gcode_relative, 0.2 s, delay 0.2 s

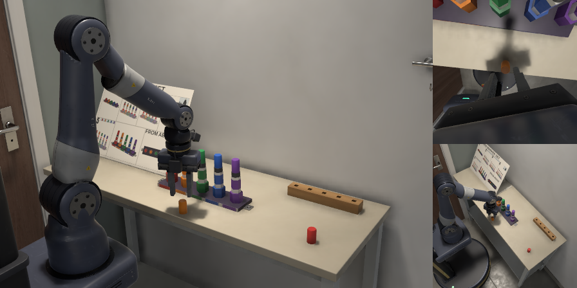R 374 -66 67, -1 0 -100, 39 -92 0, 38. Base. Camera -559 -887 693, 75 55 -37, 59 -81 -3

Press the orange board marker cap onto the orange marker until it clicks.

G91 G1 X0.4 Y-0.7 Z-13.8 A0.4 B-0.5 C0.0 S38.3
